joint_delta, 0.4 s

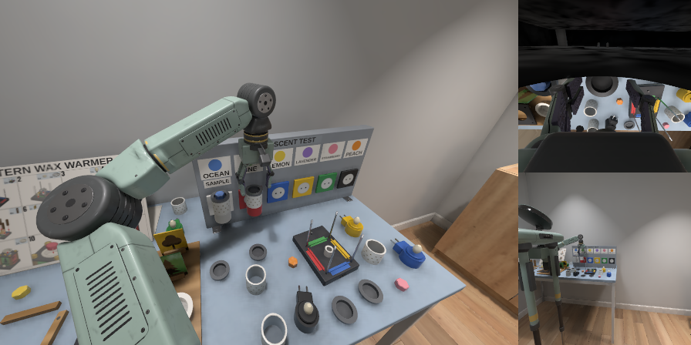R joints -33 111 65 97 68 109 108, 663 -153 196, 5 0 -100, 0 -100 0, 72. Torso joints 545. Base. Camera 242 -28 499, 82 -27 -51, -31 -95 0

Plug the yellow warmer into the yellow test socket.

R597532523469493487441500 B500500500
